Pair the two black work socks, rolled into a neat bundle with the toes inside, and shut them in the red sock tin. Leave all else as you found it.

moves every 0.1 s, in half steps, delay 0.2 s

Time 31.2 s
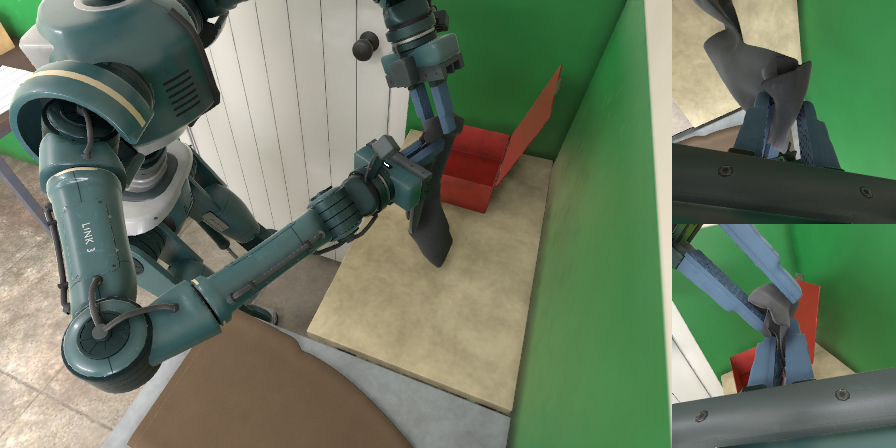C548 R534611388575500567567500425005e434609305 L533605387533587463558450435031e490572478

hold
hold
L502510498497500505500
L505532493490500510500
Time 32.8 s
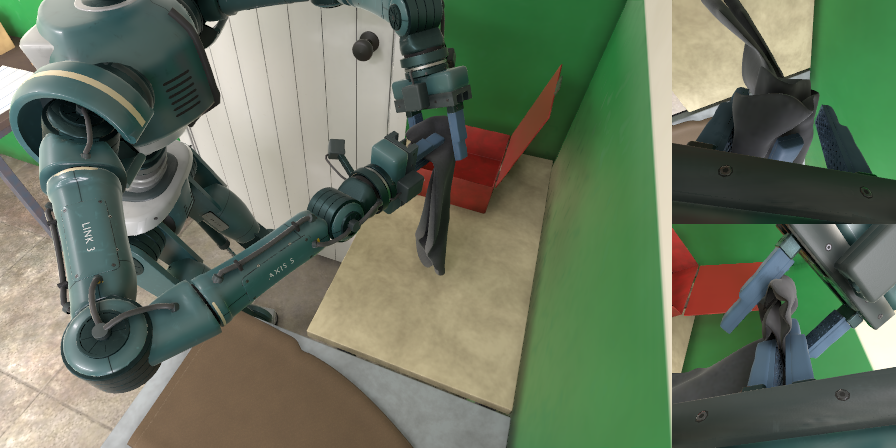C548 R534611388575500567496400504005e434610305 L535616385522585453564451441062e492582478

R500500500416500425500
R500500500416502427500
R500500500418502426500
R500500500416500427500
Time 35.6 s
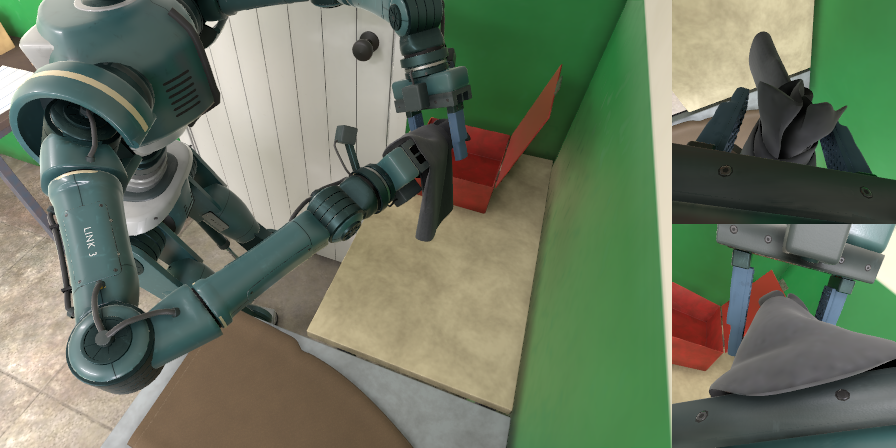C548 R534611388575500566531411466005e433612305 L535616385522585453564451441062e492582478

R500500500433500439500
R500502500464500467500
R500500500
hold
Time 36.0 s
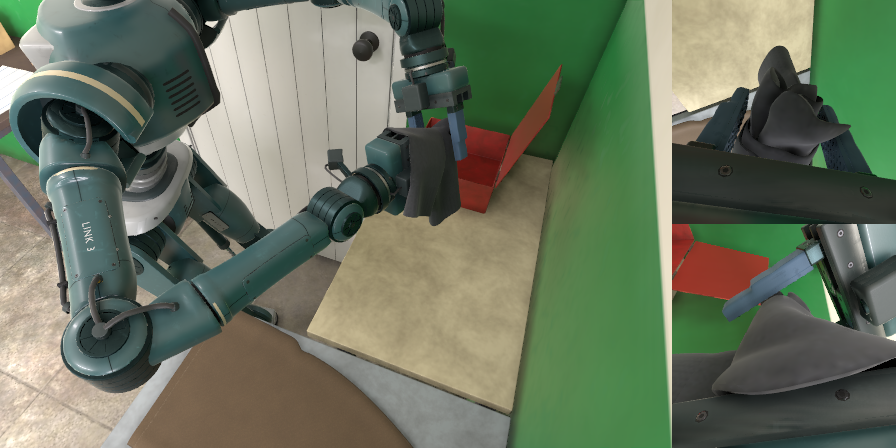C548 R534611388574500567481404521005e434609305 L535616385522585453564451441062e492582478

hold
hold
hold
hold
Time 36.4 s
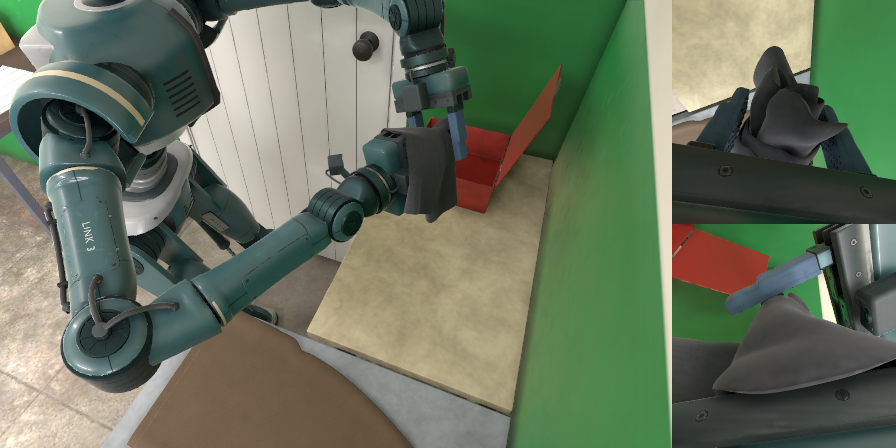C548 R534611388574500567477406525005e434609305 L535616385522585453564451441062e492582478

hold
hold
hold
hold
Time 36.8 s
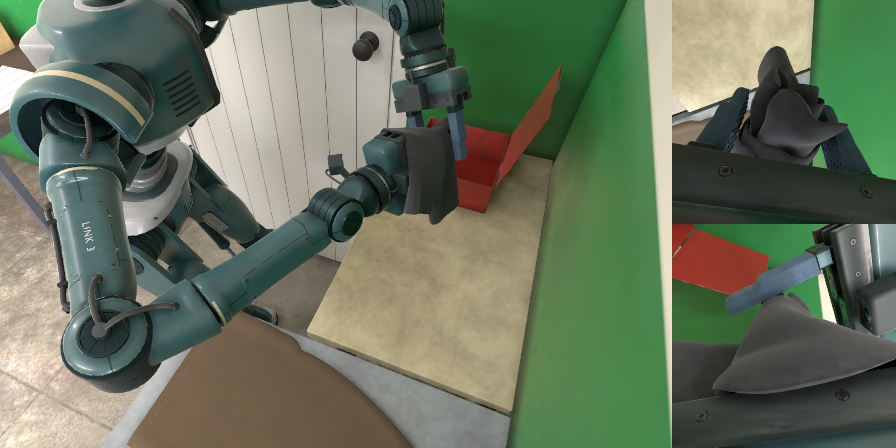C548 R534611388574500567477406525005e434609305 L535616385522585453564451441062e492582478

hold
R500500500533500529500 L500500500500500500523
R500500500566500559500
R500500500582500572500
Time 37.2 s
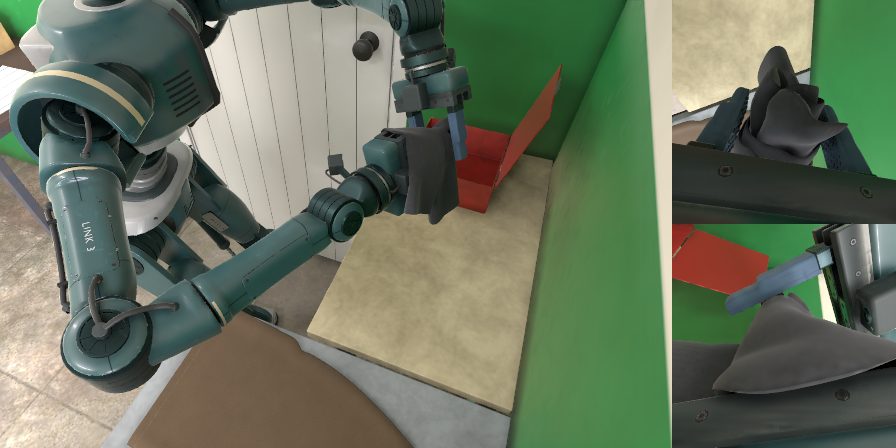C548 R534611388574500567478406525005e434609305 L535616385522585453564451441062e492582478

R500500500584498573500e500492500
R500500500584498573500
R500498500582500574500
R500500500582498576500
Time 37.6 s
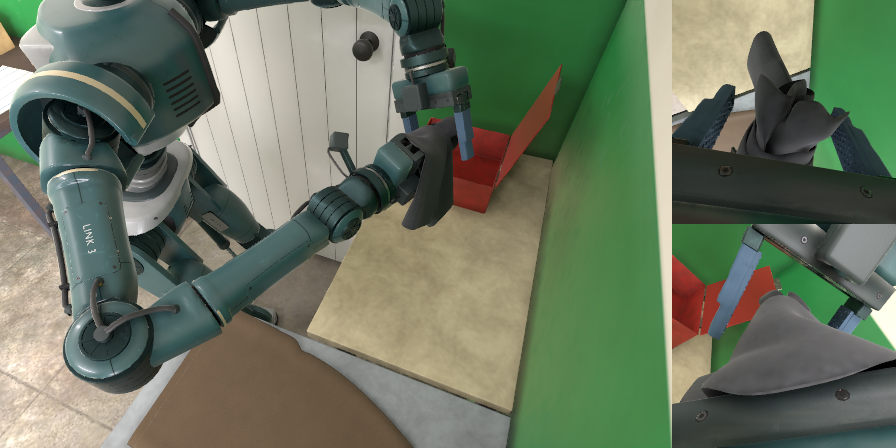C548 R534611388575500567524407472005e434609305 L535616385522585453564451441085e492582478

R500500500584500575500
R500500500584500573500
R500500500582500574500
R500502500584498573500
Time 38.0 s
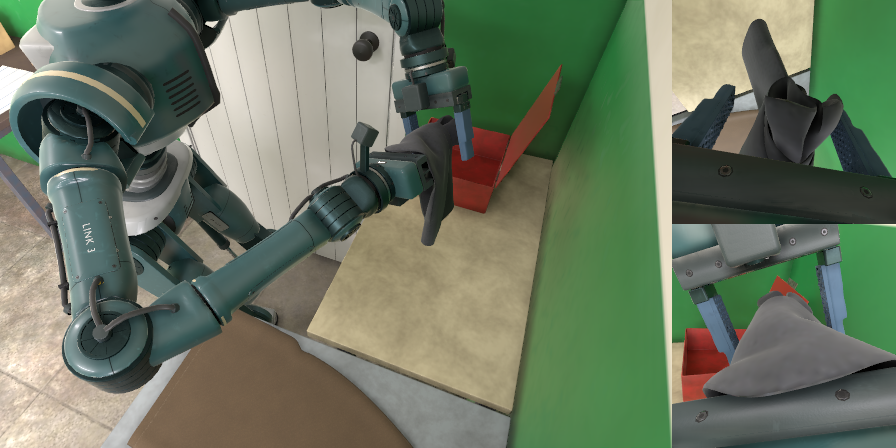C548 R534611388575500567562464430005e434609305 L535616385522585453564451441085e492582478

R500500498584498573500
R500502498584498575500
R502498500582500574500
R502500500582500574500
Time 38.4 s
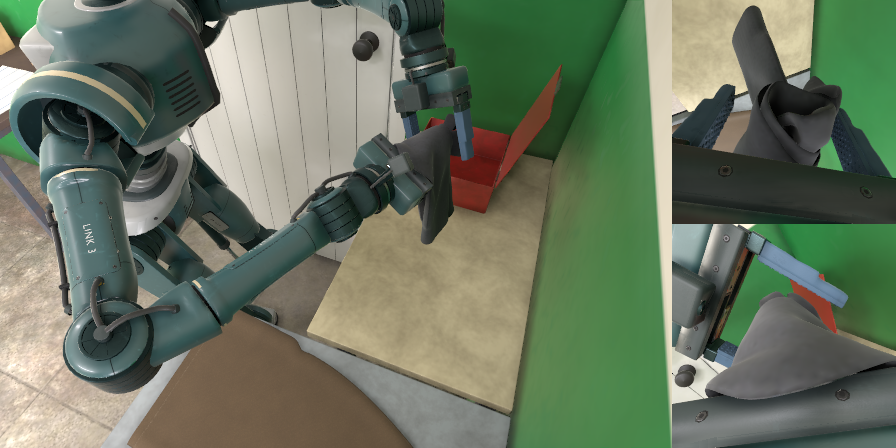C548 R534611388574500567560543433005e433610305 L535616385522585453564451441085e492582478

R500500500584500573500
R500502500584500575500
R498500500577498569500
R500500500548498542500
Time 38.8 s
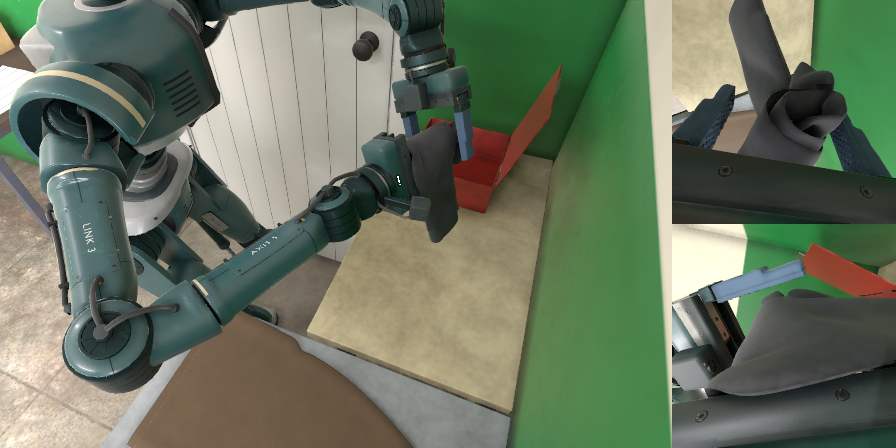C548 R534611388575500566520595478005e434610305 L535616385522585453564451441085e492582478

R500500500518500516500
R500500500503500503500
hold
R500500500
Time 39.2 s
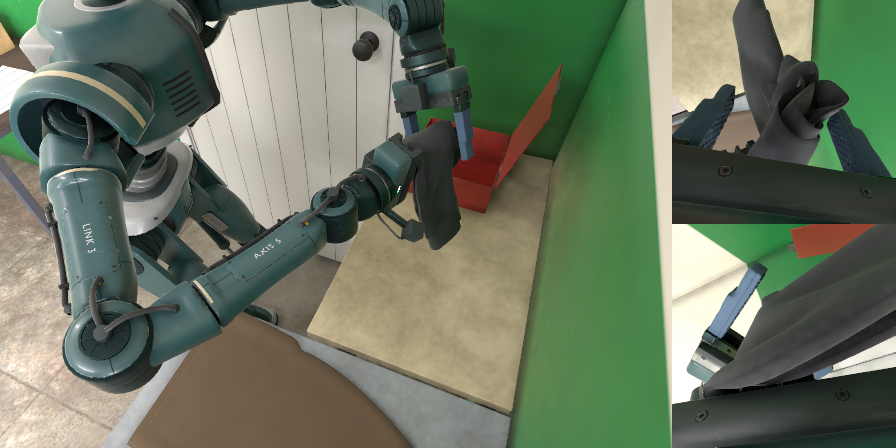C548 R534611388575500567488598514005e434610305 L535616385522585453564451441085e492582478

hold
hold
hold
hold
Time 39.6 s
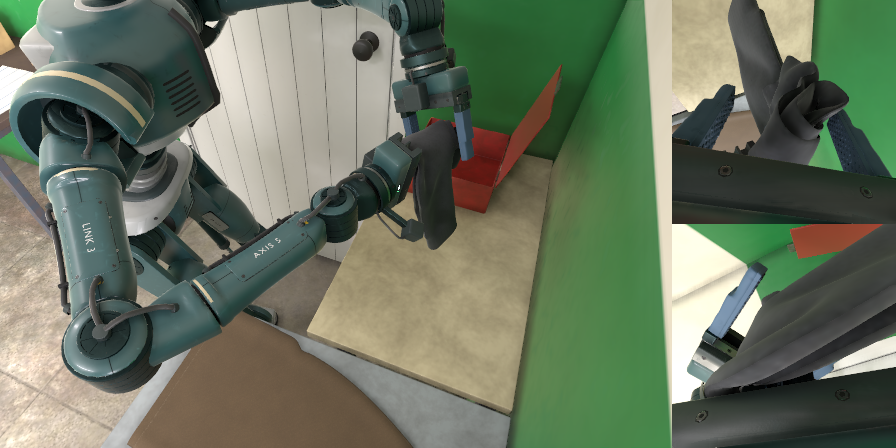C548 R534611388575500567487598514005e434609305 L535616385522585453564451441085e492582478

hold
hold
hold
hold
